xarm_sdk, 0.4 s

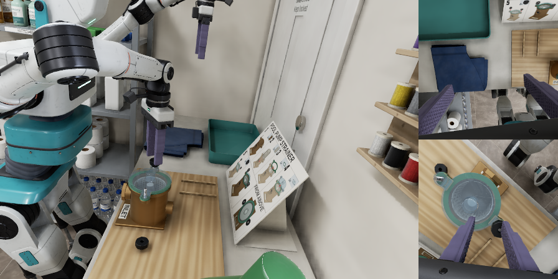R 396 -125 197, 1 0 -100, -51 86 0, 48. L 499 241 473, 0 0 -100, 9 -100 0, 128. Base. Camera 489 -868 602, 8 91 -40, 99 -3 14
right.set_servo_cartesian([396.2, -125.2, 197.3, -179.9, 0.3, -149.1])
right.set_gripper_position(322)
left.set_servo_cartesian([499.4, 240.7, 473.2, 179.8, 0.0, 5.2])
left.set_gripper_position(850)
base.move(0.0, 0.0, 0.0)

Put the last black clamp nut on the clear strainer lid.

right.set_servo_cartesian([398.1, -220.5, 206.1, -179.9, 0.1, -131.7])
right.set_gripper_position(375)
left.set_servo_cartesian([499.8, 240.1, 473.1, 179.9, 0.0, 5.2])
base.move(0.0, 0.1, 0.0)
